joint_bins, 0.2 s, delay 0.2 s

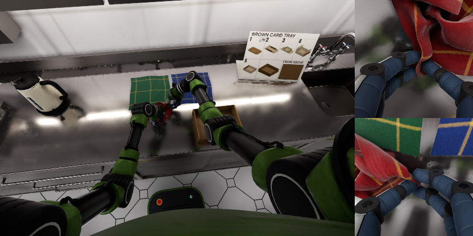R joints -4 33 48 54 -86 79, 639 -55 43, -1 24 -97, 14 -96 -24, 0, tips 0 -3 144, 12 7 145, -12 4 147. L joints -17 10 83 25 -61 138, 551 40 17, 0 1 -100, 61 -79 -1, 4, tips 0 20 145, 12 -1 147, -12 -3 147. Torso joints 785. Base. Camera 99 -10 873, 48 -7 -88, -15 -99 0

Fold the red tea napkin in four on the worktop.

128 128 128 128 128 128 0 128 128 128 128 128 128 128 128 128 128 128 128 128 128 128 0 128 122 124 128 133 125 128 133 125 128 128 128 128
